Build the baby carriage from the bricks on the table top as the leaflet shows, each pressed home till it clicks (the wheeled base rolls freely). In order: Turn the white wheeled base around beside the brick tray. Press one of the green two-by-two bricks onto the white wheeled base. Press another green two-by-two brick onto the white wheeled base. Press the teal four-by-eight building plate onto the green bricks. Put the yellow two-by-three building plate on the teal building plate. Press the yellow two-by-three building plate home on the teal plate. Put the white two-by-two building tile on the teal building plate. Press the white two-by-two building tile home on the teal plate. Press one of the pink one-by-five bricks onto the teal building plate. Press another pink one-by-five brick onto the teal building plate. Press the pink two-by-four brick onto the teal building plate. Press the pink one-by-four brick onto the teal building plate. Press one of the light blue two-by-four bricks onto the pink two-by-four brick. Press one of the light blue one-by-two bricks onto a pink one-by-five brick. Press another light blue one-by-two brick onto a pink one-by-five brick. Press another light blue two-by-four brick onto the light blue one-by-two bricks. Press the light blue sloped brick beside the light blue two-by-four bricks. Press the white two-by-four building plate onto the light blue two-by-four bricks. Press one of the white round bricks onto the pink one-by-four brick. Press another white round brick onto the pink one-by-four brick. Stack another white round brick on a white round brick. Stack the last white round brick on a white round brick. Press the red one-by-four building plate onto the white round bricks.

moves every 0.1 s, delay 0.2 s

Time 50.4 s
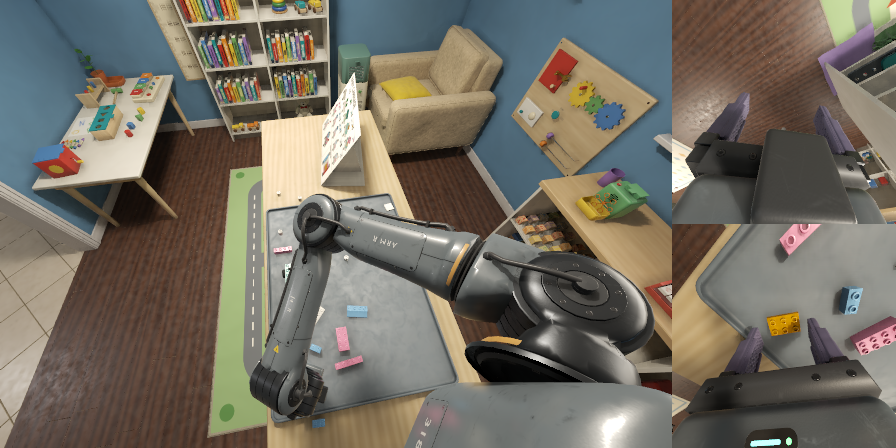C558 R482696251500600500530500596063e494595316 L401683119500600500558500582094e433546107 E445558

hold
R500505500
R500511500
R501514500
R501513500500500500460
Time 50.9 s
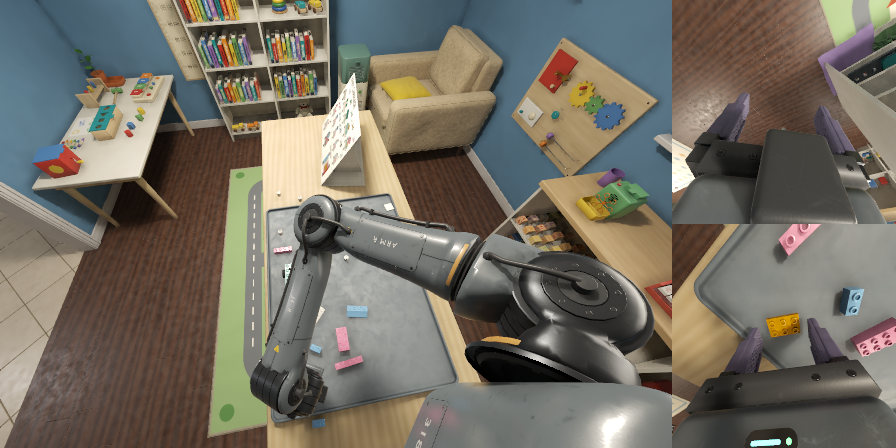C558 R482699251500600500530500595063e494597316 L401683119500600500558500582094e433546107 E445558

R500509500500500500460
R500504500500500500460
hold
hold
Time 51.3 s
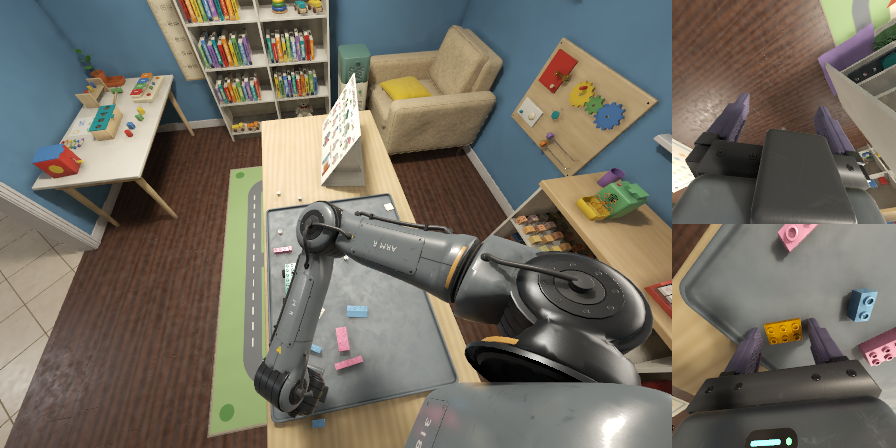C558 R482703251500600500530500596063e495599315 L401683119500600500558500582094e433546107 E445558

R500500500500500500460
R499500500500500500490
R499500500500500500490
R500500500500500500490
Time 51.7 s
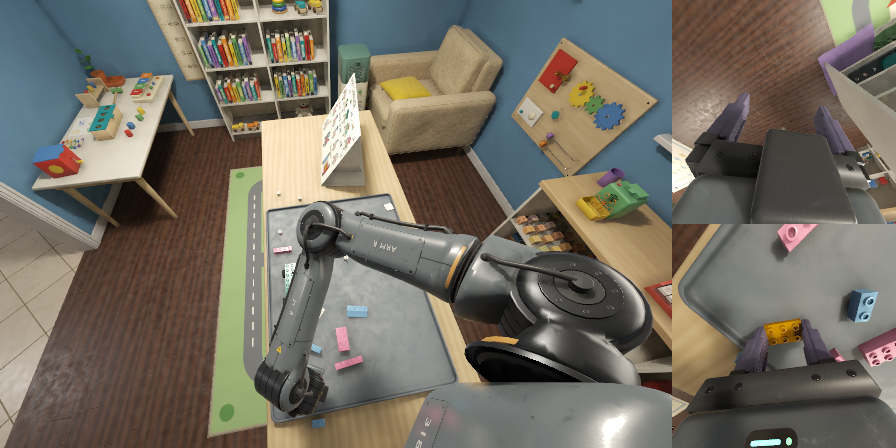C558 R482703251500600500530500596047e495599315 L401683119500600500558500582094e433546107 E445558

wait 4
R499497504
R498492510500498500500
R494482524500495500500
R491472538500493500500e510467530
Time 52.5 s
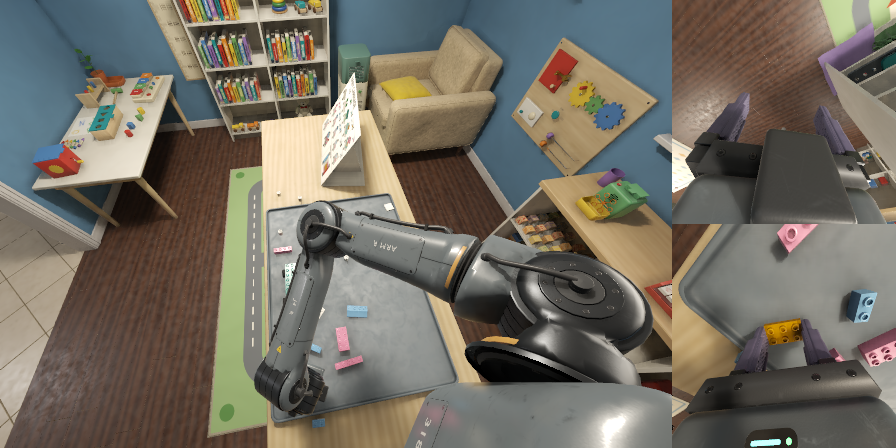C558 R482702252500600500529500596047e495597317 L401683119500600500558500582094e433546107 E445558

R487466552500491500500
R486466560500489500500
R486475562500488499500
R486486561500488499500
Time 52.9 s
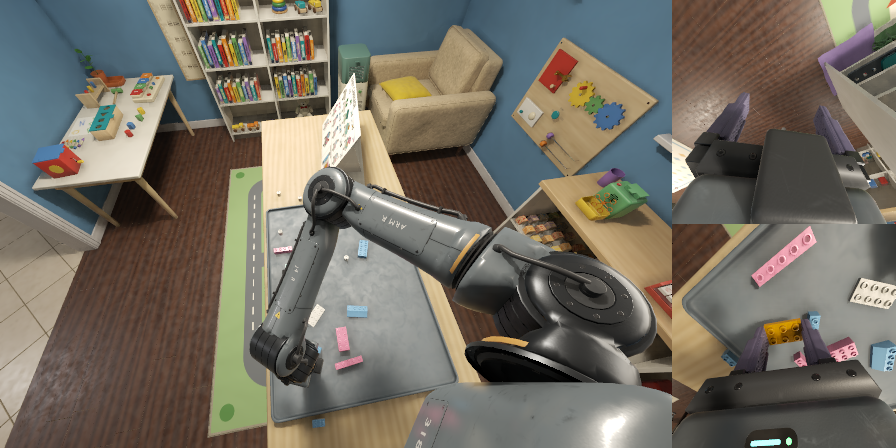C558 R477689271500600500517500599047e503581333 L401683119500600500558500582094e433546107 E445558

R485494561500488500500
R486499561500488500500
R487501554500490500500e518488512
R489502544500492501500e511491507
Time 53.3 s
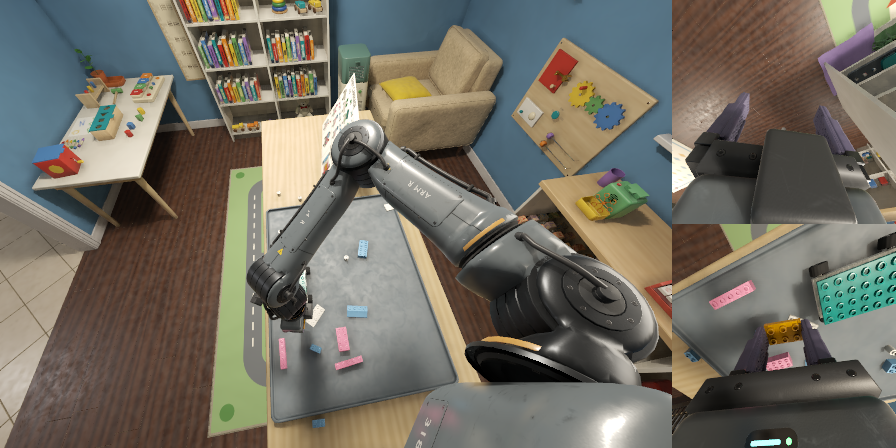C558 R471683298500600500499500600047e516573343 L401683119500600500558500582094e433546107 E445558

R493504528500494501500
R497506514501497500500
R499504505
hold
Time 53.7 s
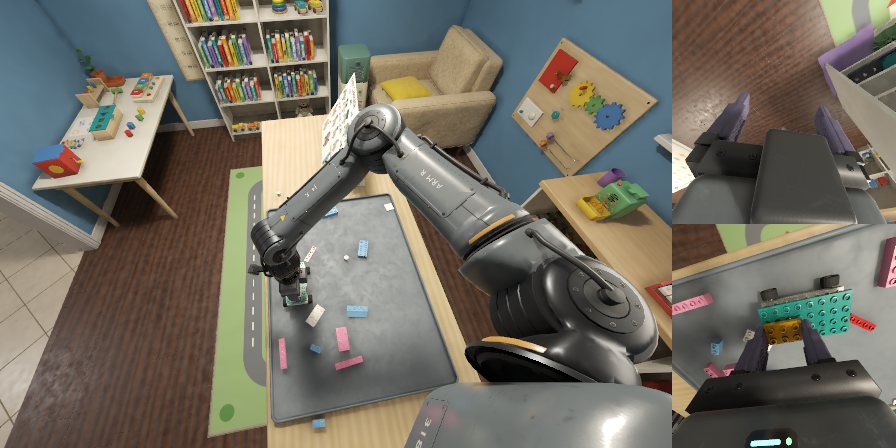C558 R467684315500600500488500599047e518571344 L401683119500600500558500582094e433546107 E445558

hold
hold
hold
hold
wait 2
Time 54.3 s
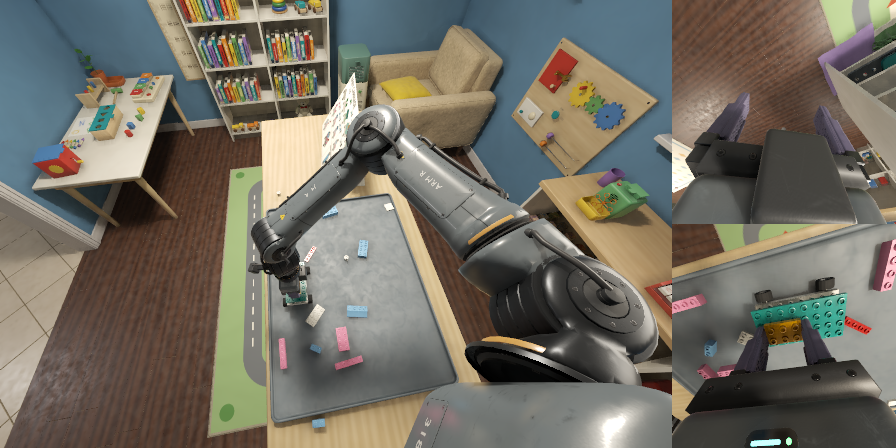C558 R467685316500600500487500599047e518571344 L401683119500600500558500582094e433545107 E445558

hold
R500502500500499500500
R500504499
R500503499
R500502500
R500502501
R500504500
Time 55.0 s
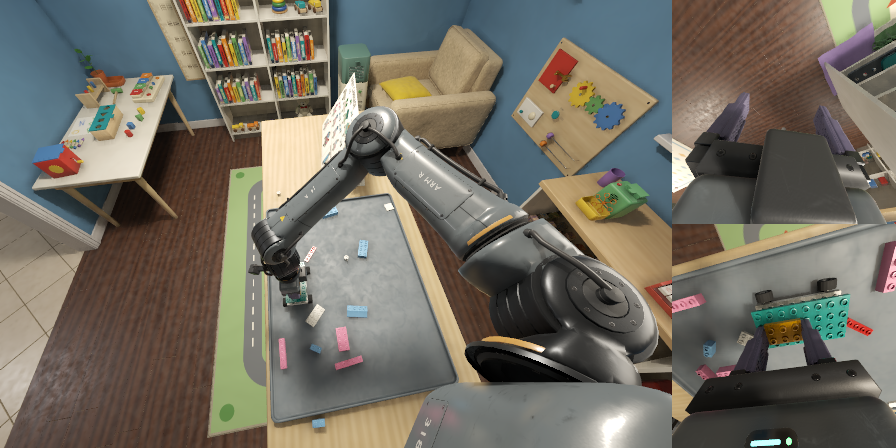C558 R467686315500600500487500599047e518571344 L401683119500600500558500582094e433546107 E445558

R501506499
R502506499499500500500
R502506499
hold
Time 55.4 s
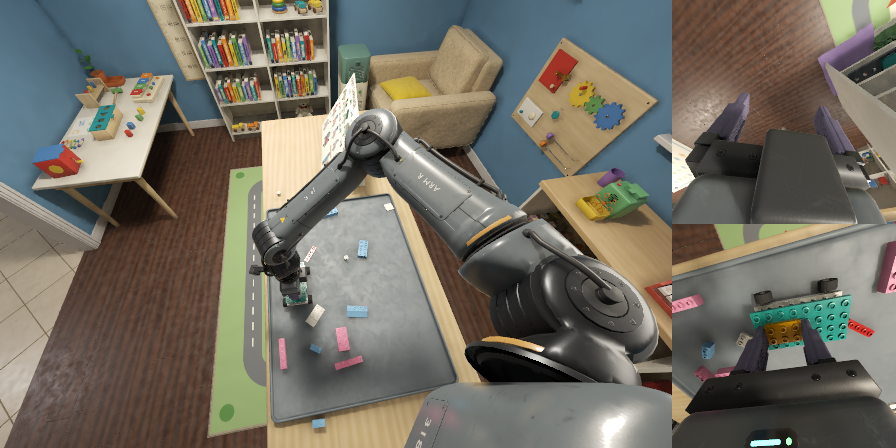C558 R467687315500600500486500599047e518572344 L401683119500600500558500582094e433546107 E445558

hold
hold
R501504500500500499510
R501502500500500500506
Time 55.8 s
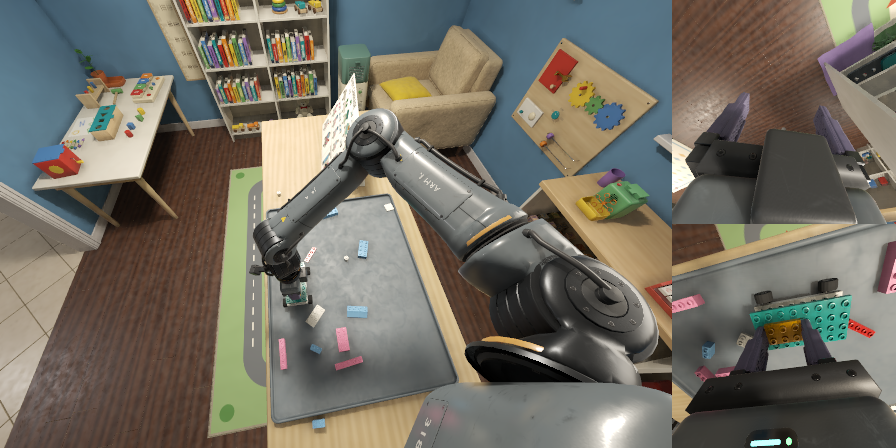C558 R467688315500600500486500599047e518572344 L401683119500600500558500582094e433546107 E445558

R501501500
R500501500
hold
hold
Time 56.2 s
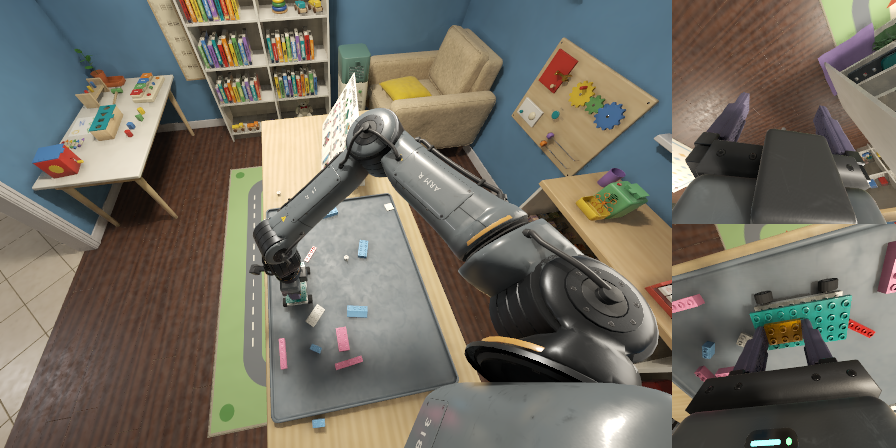C558 R467688316500600500486500599056e518572344 L401683119500600500558500582094e433545107 E445558

hold
R500495500
R500490500
R500492500
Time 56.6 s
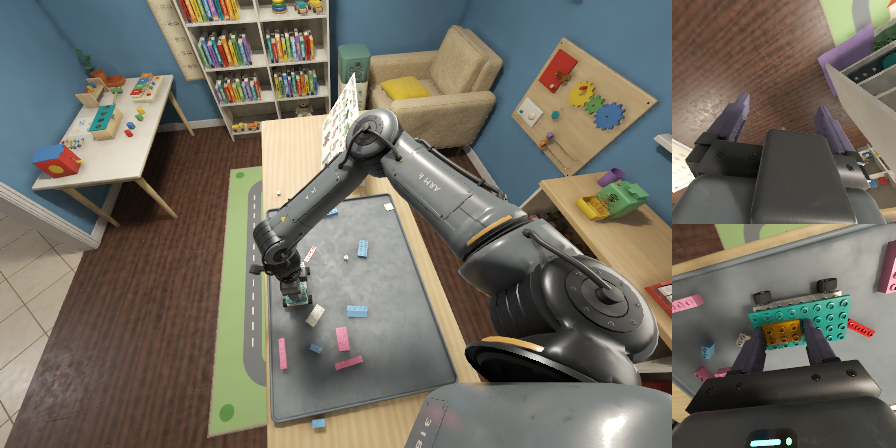C558 R467687315500600500487500599053e518572344 L401683119500600500558500582094e433545107 E445558

R499497500
hold
hold
R500500501500500500460
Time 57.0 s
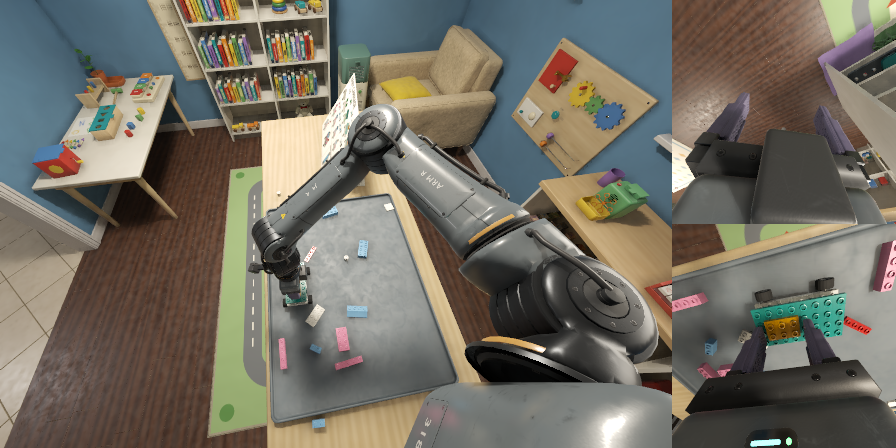C558 R467685315500600500487500599053e519571345 L401683119500600500558500582094e433545107 E445558

hold
hold
hold
hold
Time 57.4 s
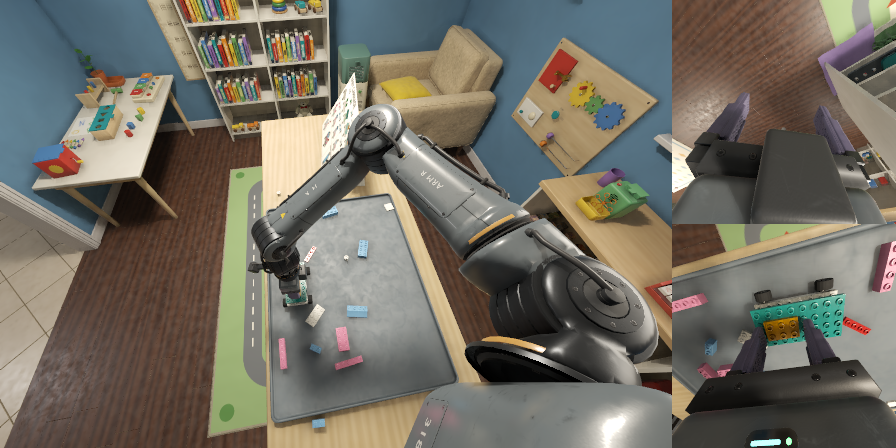C558 R467685316500600500487500599044e519571345 L401683119500600500558500582094e433545107 E445558

hold
hold
hold
hold
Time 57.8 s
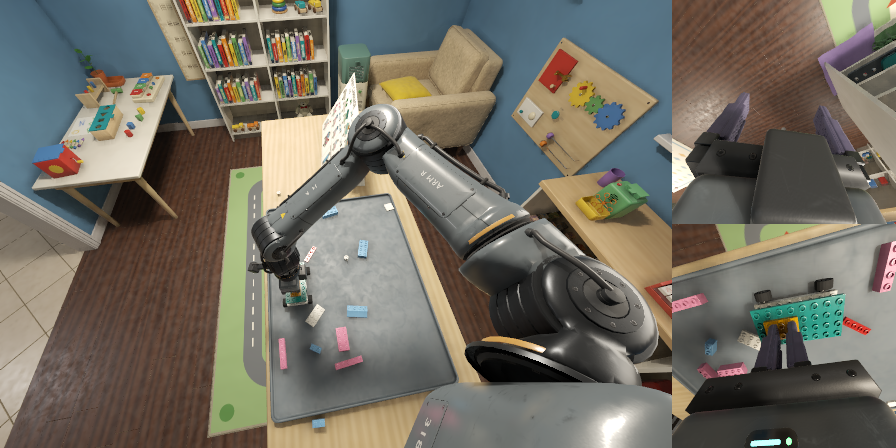C558 R467685316500600500487500599013e519571345 L401683119500600500558500582094e433545107 E445558

R500502500
R500504499
R501506499
R502508499500500499500
R503511498
R504512497
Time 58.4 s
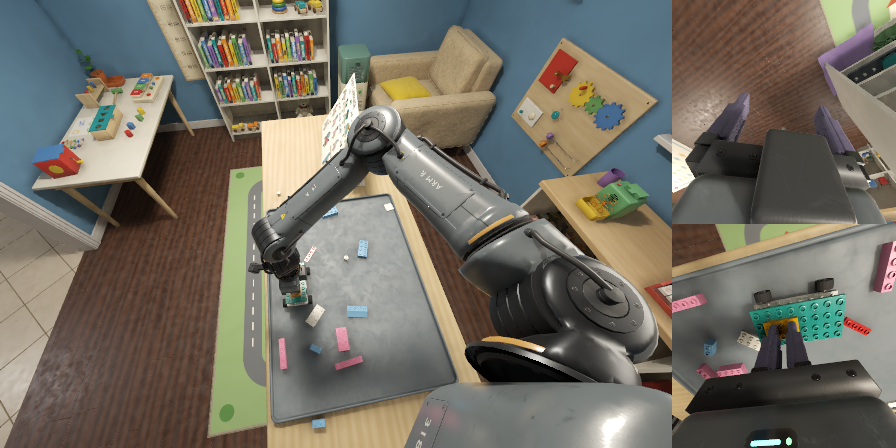C558 R467685316500600500487500599013e518571344 L401683119500600500558500582094e433546107 E445558

R504510498
hold
hold
R503501500500500499526
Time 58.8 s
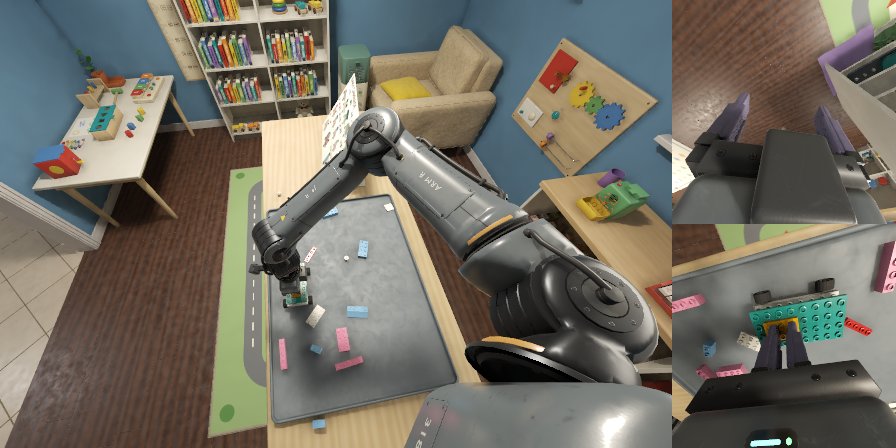C557 R467686316500600500487500599013e518572344 L401683119500600500558500582094e433546107 E445558

R505493504500500500500
R513490515
R522493526500499500500e530496514
R533498535500498500500e543500517
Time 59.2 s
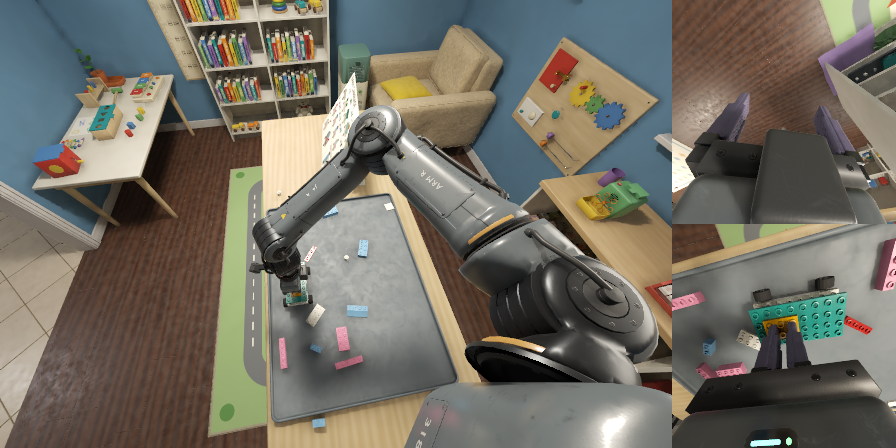C558 R469684317500600500486500599020e522570347 L401683118500600500558500582094e433545107 E445558

R541500542500497500500e552499517
R544500546500497500500e558503514
R545500547500497500500
R545500547500497500500
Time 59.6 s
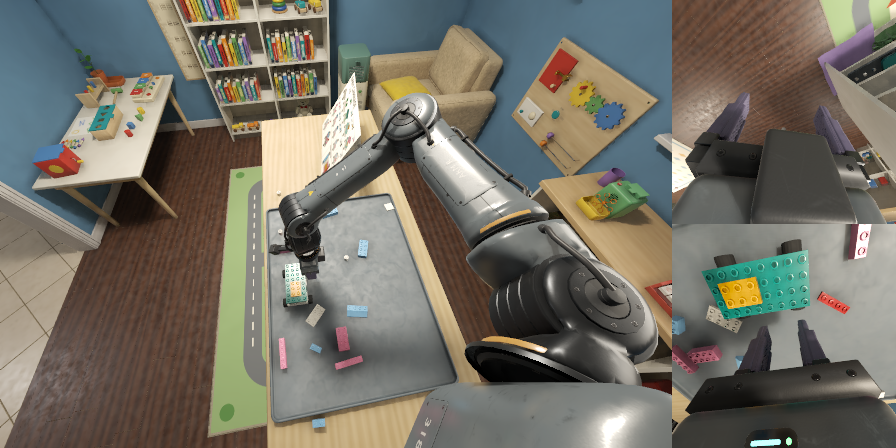C558 R484683334500600500483500599039e544570353 L401683119500600500558500582094e433545107 E445558

R544500546500497500500e551502501
R545500546500497500500
R546501547500497500500
R544500547500498500500
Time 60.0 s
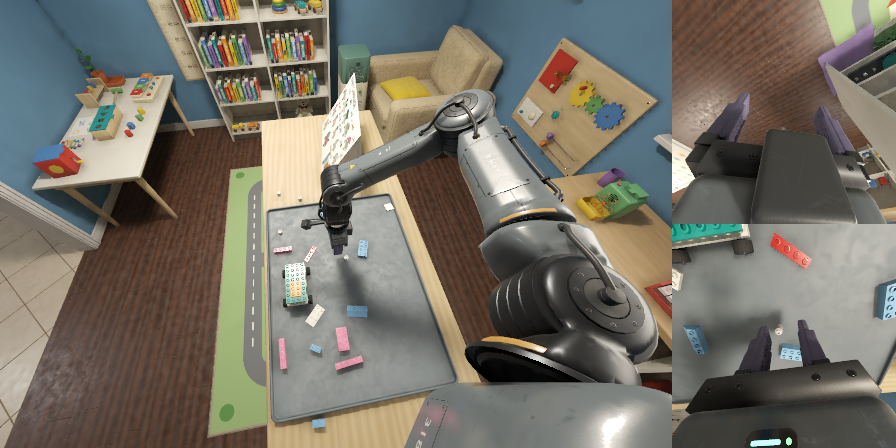C558 R504683354500600500478500598039e567571354 L401683119500600500558500582094e433546107 E445558

R544500547501498500500
R544503547501497500500
R545507546500497499500
R545514546500497499500
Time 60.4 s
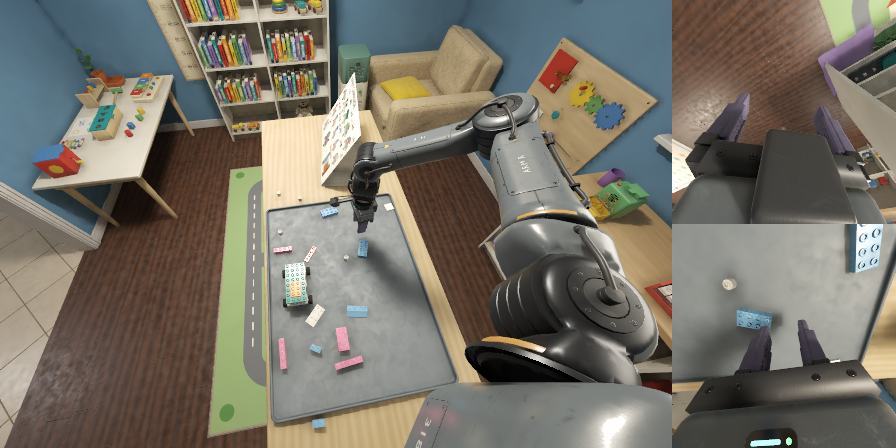C558 R524683375499600500475500597039e581570352 L401683119500600500558500582094e433545107 E445558

R543521545500497500500
R539524540
R531522533501498500500
R519515522
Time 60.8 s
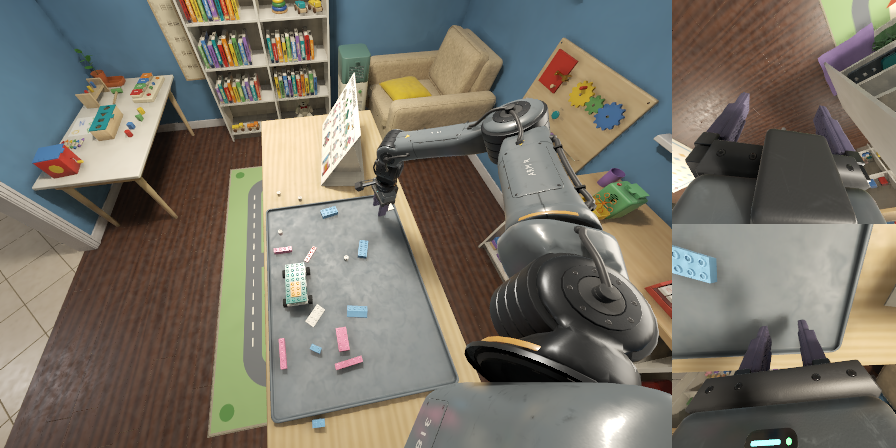C558 R544690395500600499470501596039e580574351 L401683119500600500558500582094e433545107 E445558

R510508511
R503504504
hold
hold
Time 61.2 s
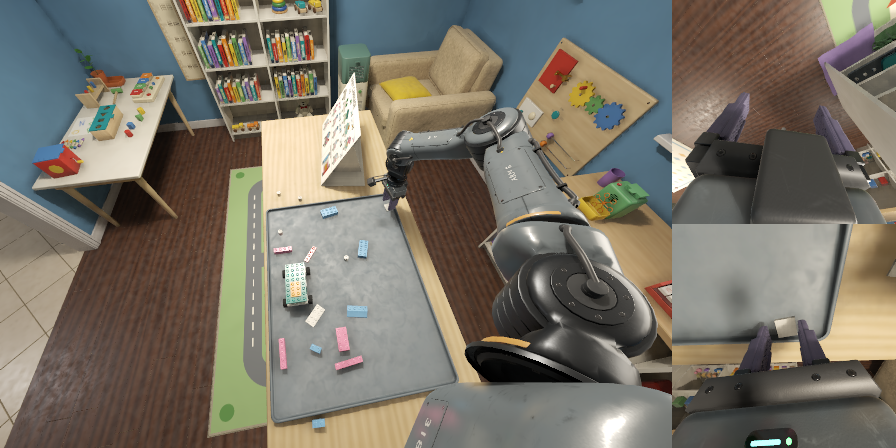C558 R552696404500600500469500595039e577577352 L401683119500600500558500582094e433545107 E445558

hold
hold
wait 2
R500505500
R500510501
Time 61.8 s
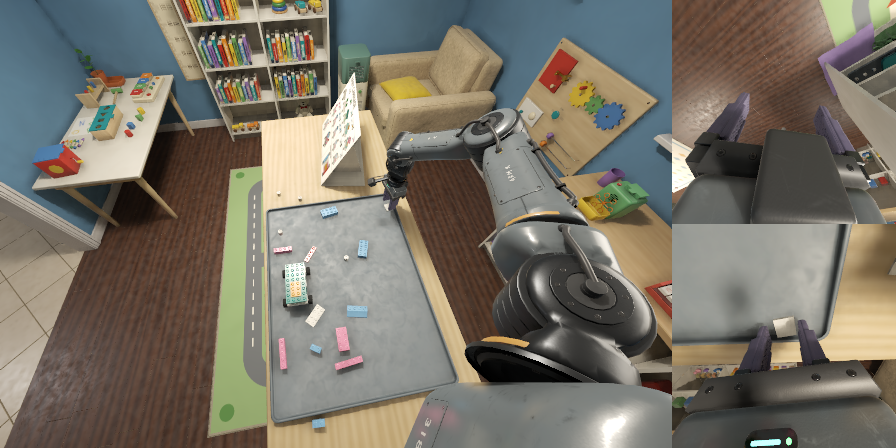C558 R552696404500600500469500595039e577577352 L401683119500600500558500582094e433545107 E445558

R500513500500499500500
R500512500500499500461
R500509500500500500500
R500504501
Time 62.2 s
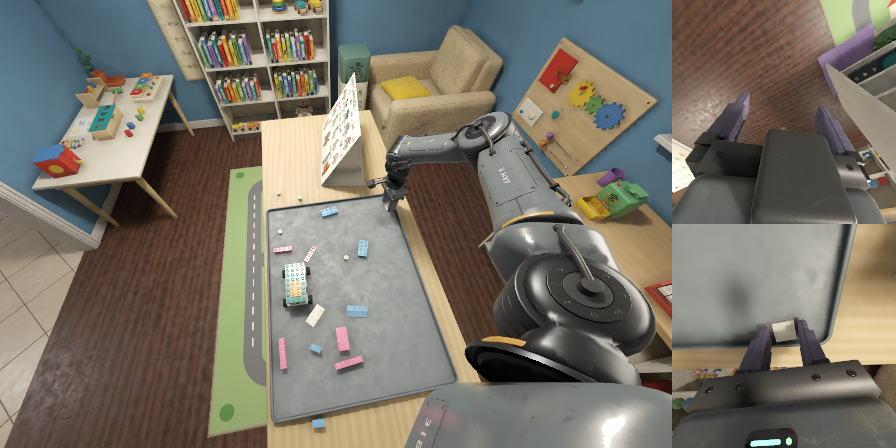C558 R552701404500600500468500595039e574580352 L401683119500600500558500582094e433545107 E445558

hold
R500500500
hold
hold
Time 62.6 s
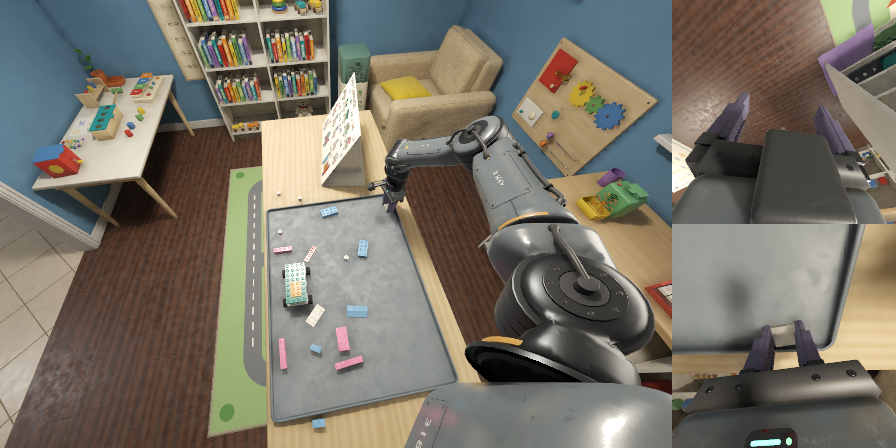C558 R552702404500600500468500595030e573581352 L401683119500600500558500582094e433545107 E445558

hold
R500497500
R499492500
R496481496500503500500
R489471490500507500500
R477465479499514500500
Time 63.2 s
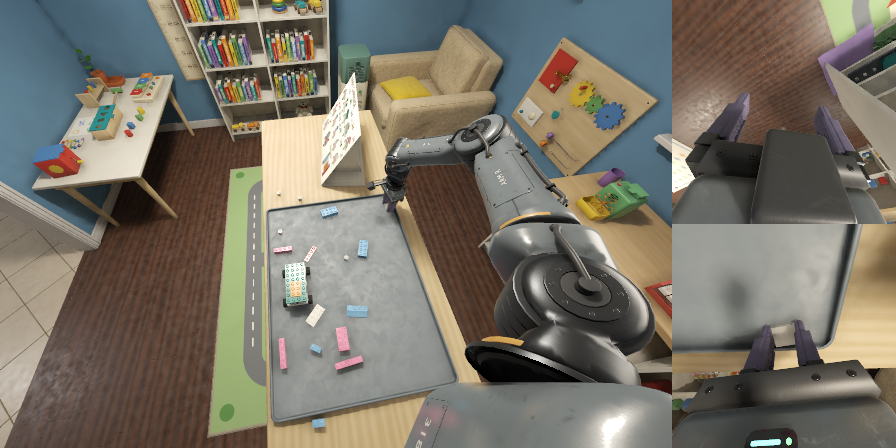C558 R552700404500600500469500595030e576578352 L401683119500600500558500582094e433545107 E445558

R465466468499520500500
R457477461500525500500
R452488457499528500500
R450495456499529500500
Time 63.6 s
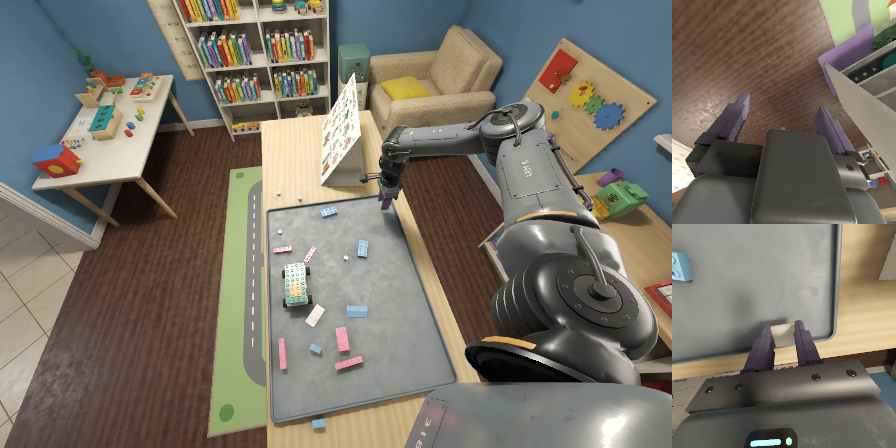C558 R540685393500600501493499600030e583572351 L401683119500600500558500582094e433546107 E445558

R450498456500529500500e476501506
R451500456500529500500
R451501456499529500500
R451501455499529500500
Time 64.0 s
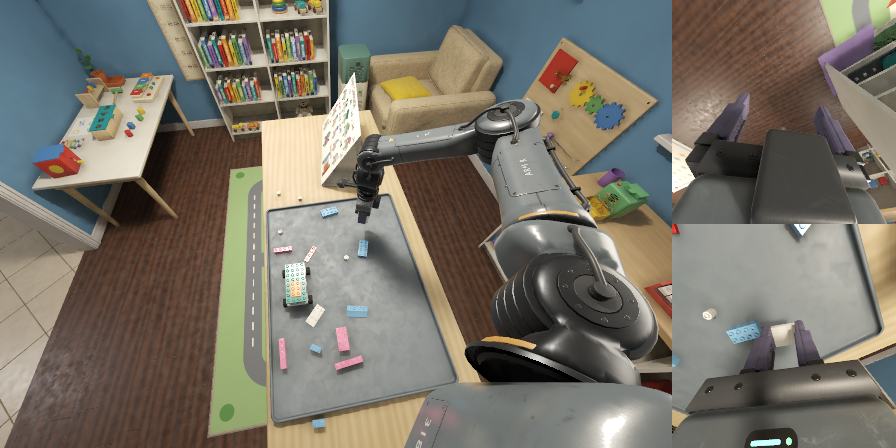C558 R518683374500600501537499593030e574573353 L401683119500600500558500582094e433545107 E445558

R451500456500529500500
R451500456500529500500e456508500
R451500456500529500500e452509497
R451500457500529500500e453510494
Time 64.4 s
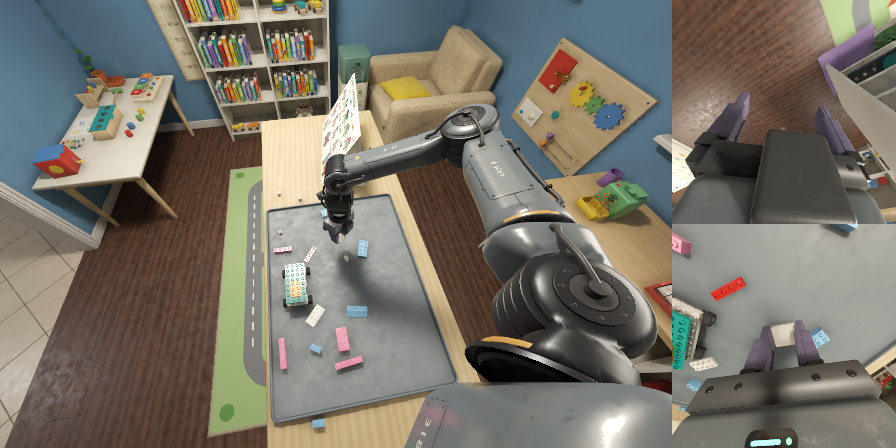C558 R496683354500600500573500568030e556577354 L401683119500600500558500582094e433546107 E445558

R452500457500529500500
R458500462500526500500
R465500469500521500500
R477501480500514500500
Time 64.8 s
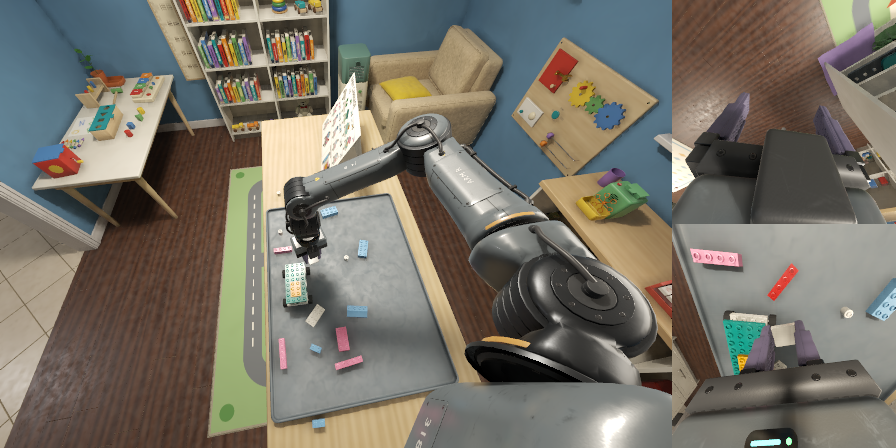C558 R474683335500600500595500531030e536582350 L401683119500600500558500582094e433545107 E445558

R489501490500507501500
R496501496
hold
hold
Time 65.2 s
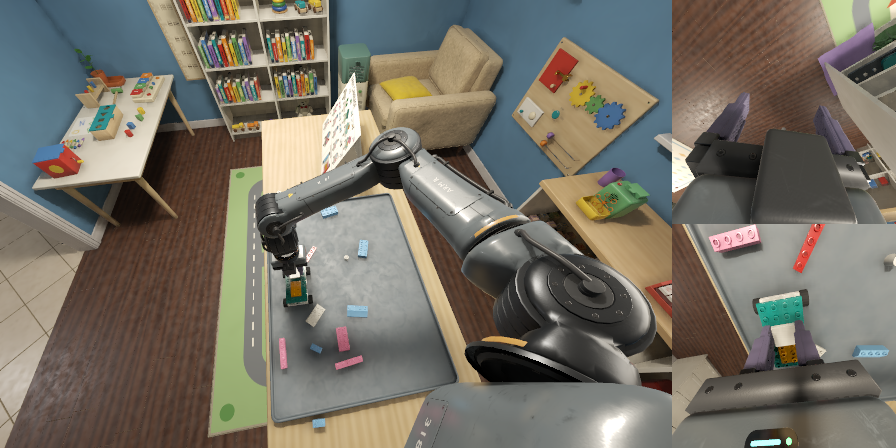C558 R466683327500600500599500513030e529584347 L401683119500600500558500582094e433545108 E445558

hold
hold
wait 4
R500503500
R501507499
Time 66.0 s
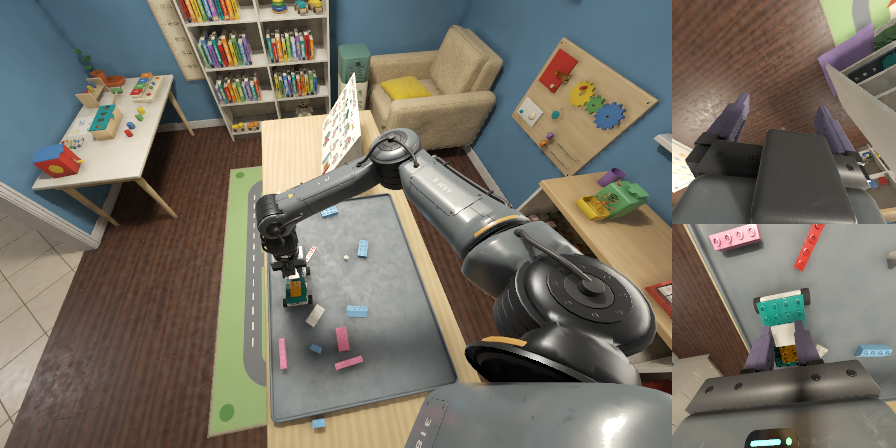C558 R466684327499600500599500513030e529584347 L401683119500600500558500582094e433545107 E445558

R501507498
R501504499
R500502499
R500502499
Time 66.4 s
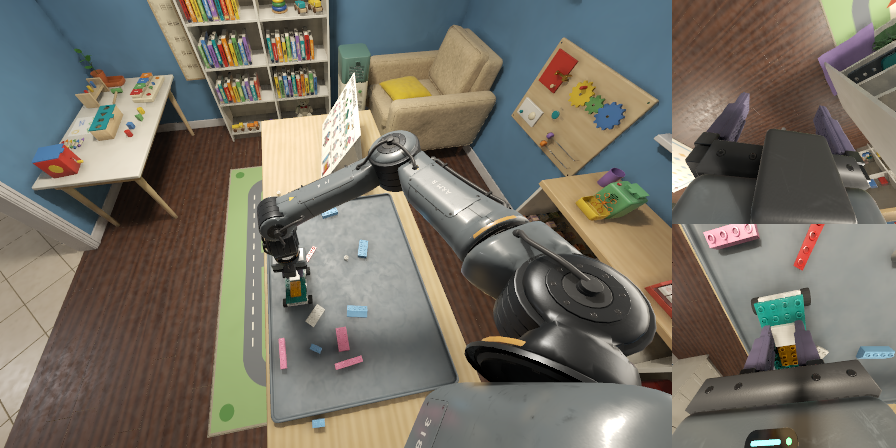C558 R466686327500600500599500513030e529585347 L401683119500600500558500582094e433545107 E445558

R500502499
R500502500
R500503500500500499500
R501505500
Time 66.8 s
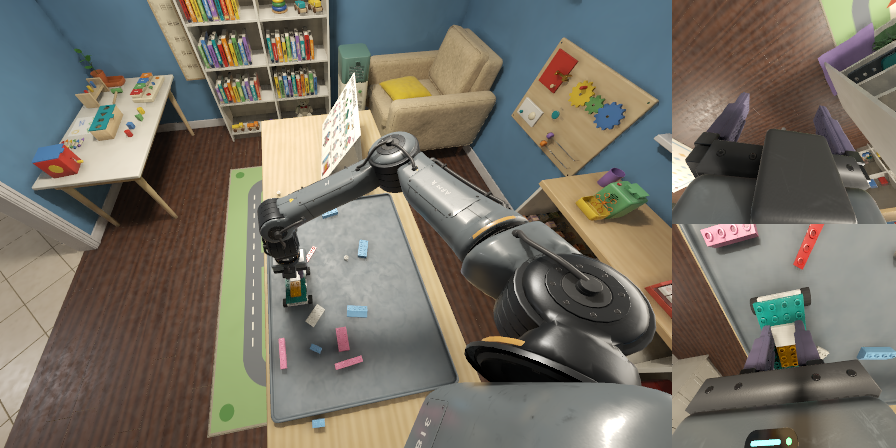C558 R466687326499600500599501513030e529586347 L401683119500600500558500582094e433545107 E445558

hold
hold
hold
hold
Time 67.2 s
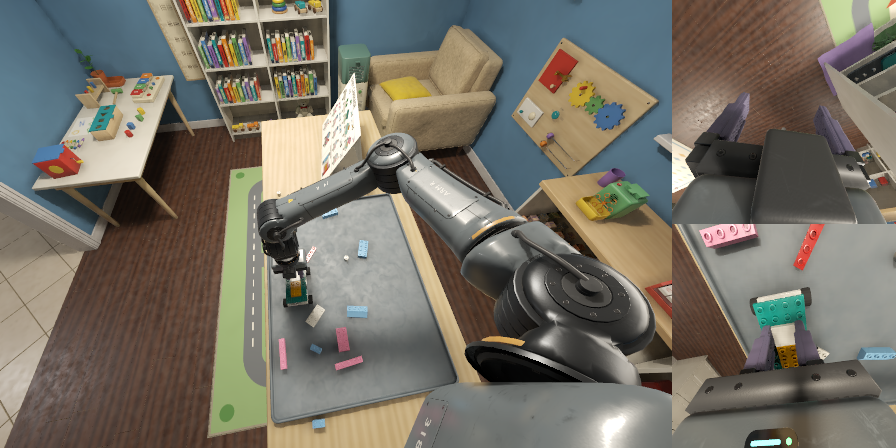C558 R466687326500600500599500513030e528586346 L401683119500600500558500582094e433545107 E445558

R501503499500501500510
R500501500500501500506
R500501500500500500500
hold
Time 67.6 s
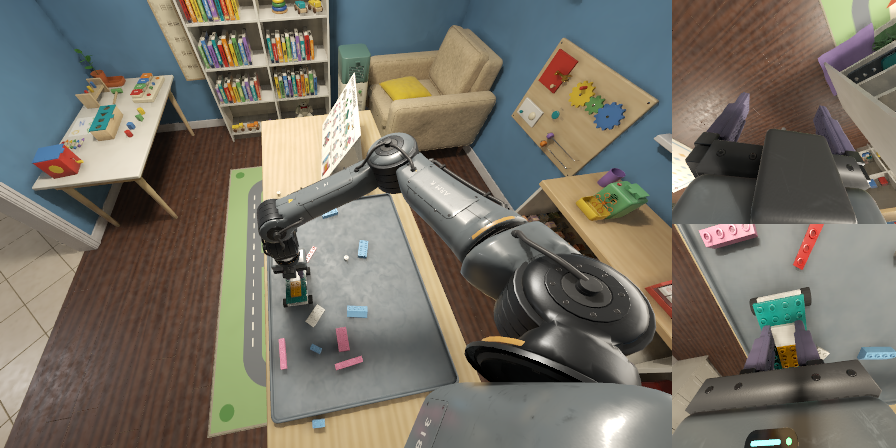C558 R466687326500600500599500513030e529586346 L401683119500600500558500582094e433545107 E445558

hold
hold
hold
R500497501
R500494500
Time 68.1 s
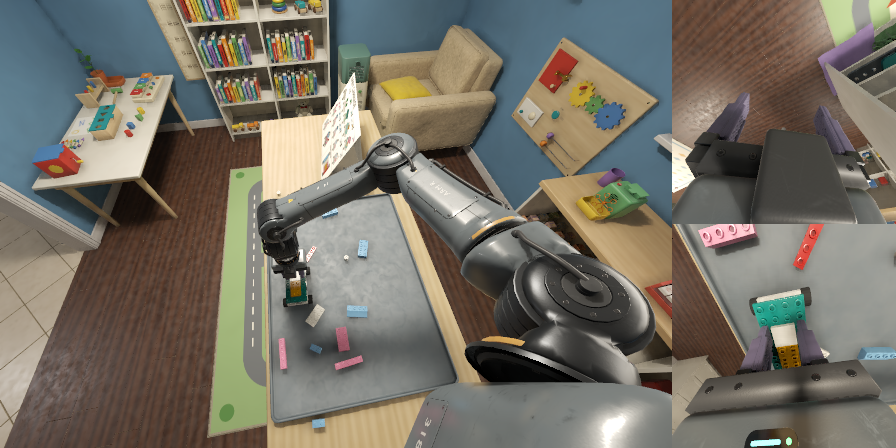C558 R466687326500600500599500513036e528586346 L401683119500600500558500582094e433545107 E445558

R500495497
R500498495
hold
hold
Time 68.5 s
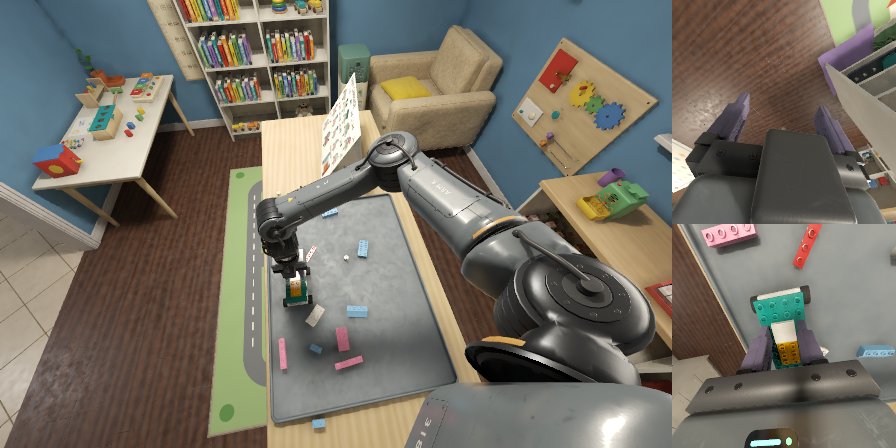C558 R466686325500600500599500513036e529586347 L401683119500600500558500582094e433545107 E445558

R500501500500500500476
hold
hold
hold
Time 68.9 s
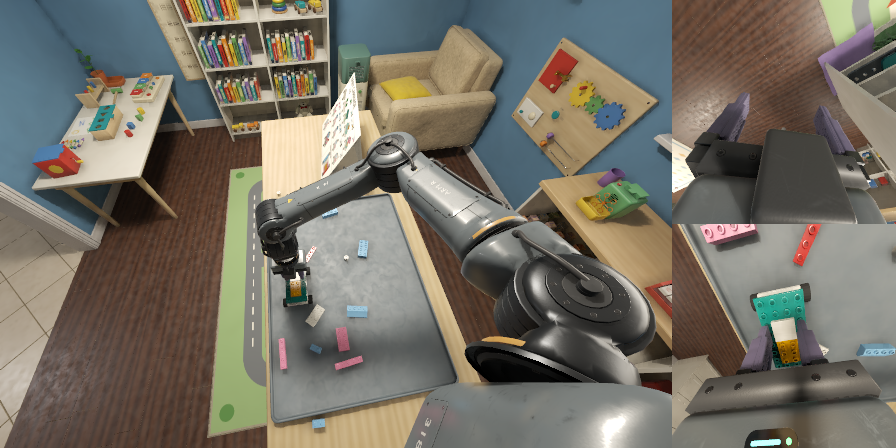C558 R466686325500600500599500513036e528586347 L401683119500600500558500582094e433545107 E445558

hold
hold
hold
R500501500
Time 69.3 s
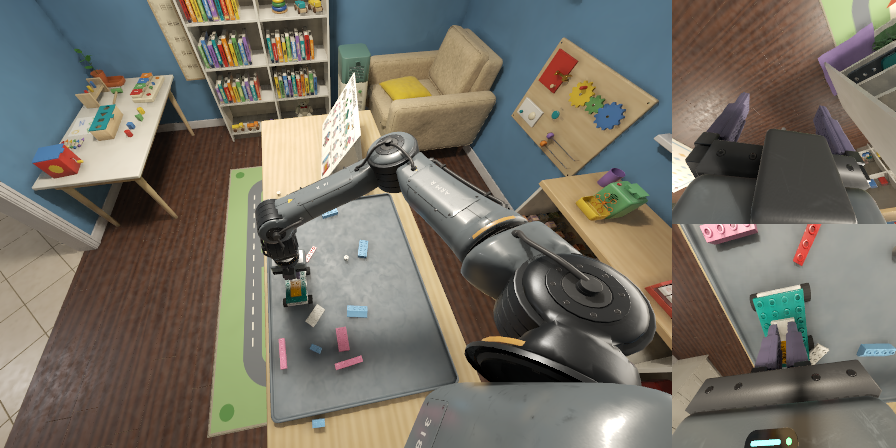C558 R466686325500600500599500513012e528586347 L401683119500600500558500582094e433545107 E445558

R500503500
R501505500
R502507499
R503509498
R503509498
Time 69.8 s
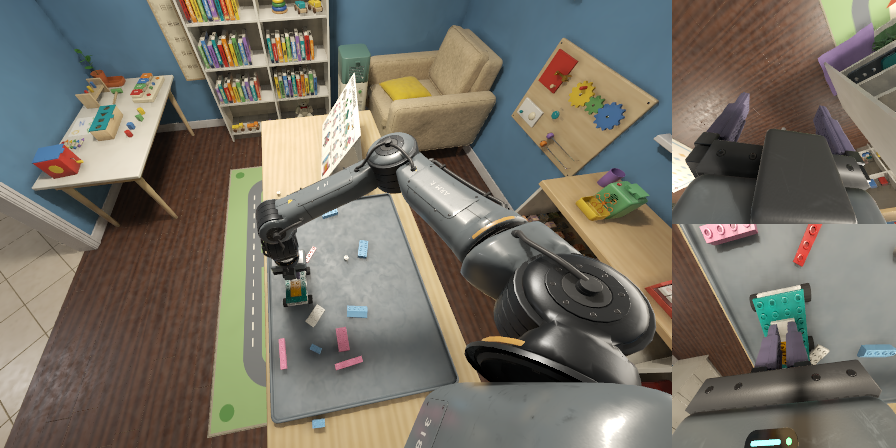C558 R466687325500600500599500513012e529586346 L401683119500600500558500582094e433545107 E445558

R503508498
hold
hold
hold
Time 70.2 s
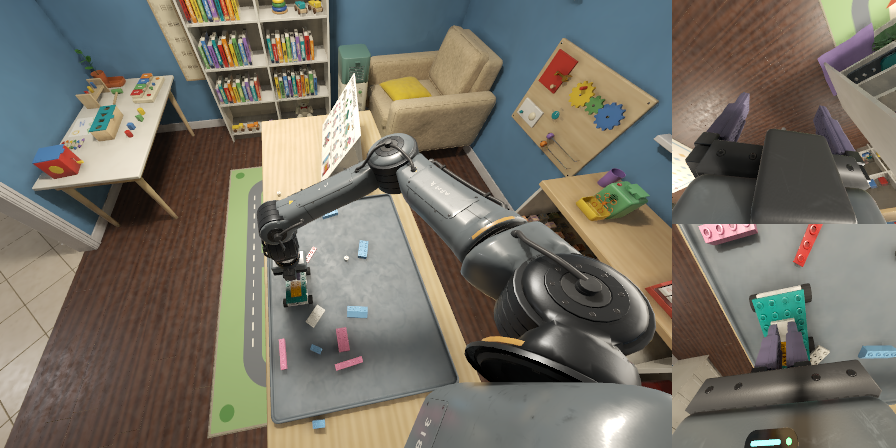C557 R466687325500600500599500513012e529587346 L401683119500600500558500582094e433546107 E445558

hold
R502499499500499500540
R500491497500497500540
R497488490500490500540e494490500
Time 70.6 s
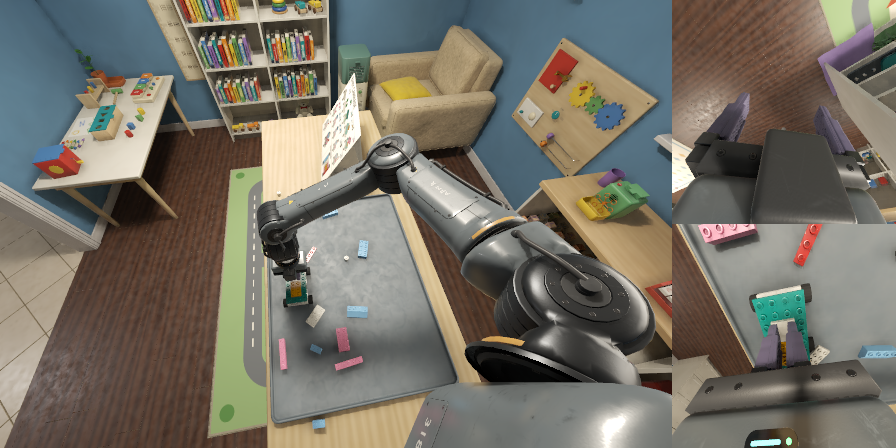C557 R466687325500600500599500514012e529586347 L401683119500600500558500582094e433546107 E445558

R496490480500482500540
R496496467500472500540
R496500458500464500540
R494500454500461500540
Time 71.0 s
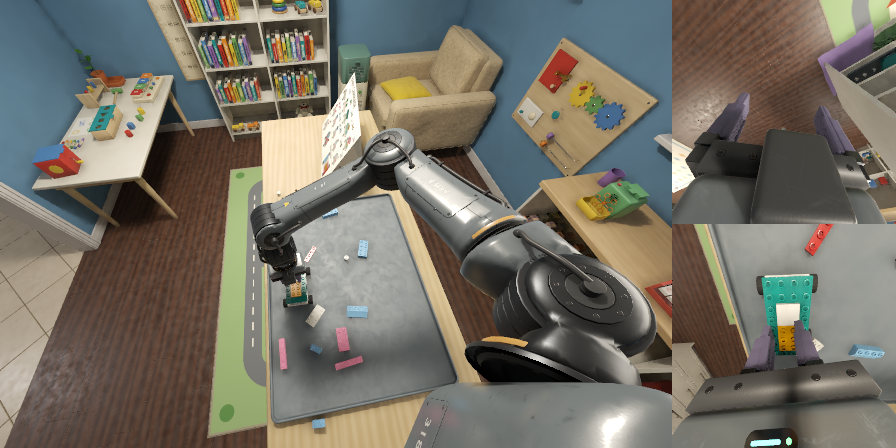C558 R465683316500600500592500540044e525584346 L401683119500600500558500582094e433545107 E445558

R494500454500460500540
R495501454500460500500
R495502454500460500500e469496480
R495508455500461500500e469500477
